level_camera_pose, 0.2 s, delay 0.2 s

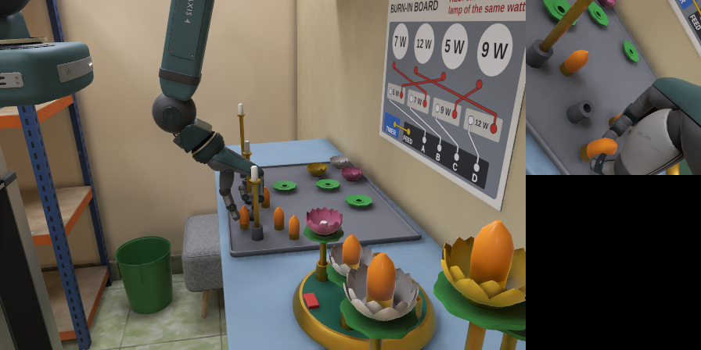R -47 351 710, 4 99 -16, 96 0 27, 8, tips 15 29 124, 16 59 125, 6 44 68. Base. Camera 1193, -1 36 93, 100 3 0
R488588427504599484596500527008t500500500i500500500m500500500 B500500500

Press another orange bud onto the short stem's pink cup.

R489567426504599484597500525000t501515496i503485494m500500497
